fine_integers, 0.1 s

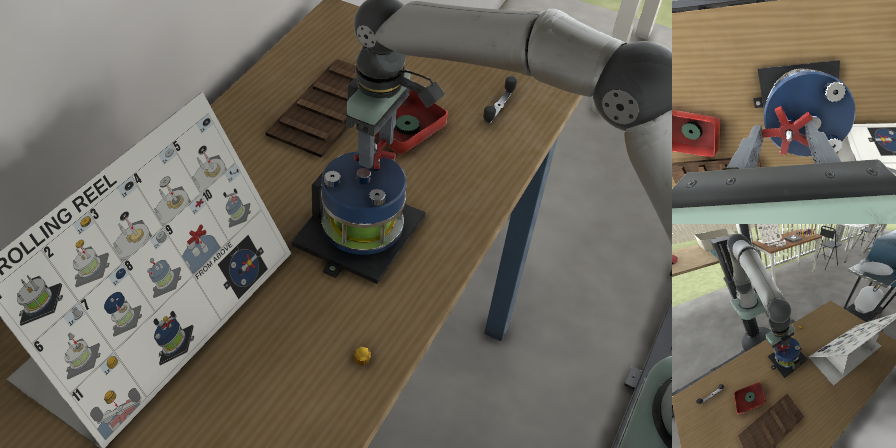R 630 -104 161, 0 0 -100, 1 100 0, 53. Camera 195 784 1056, 34 -59 -74, -87 -50 1
62966,-10363,16072,-201,-31383,22,5261

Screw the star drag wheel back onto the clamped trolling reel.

62765,-10251,15972,-6974,-30598,17,1338
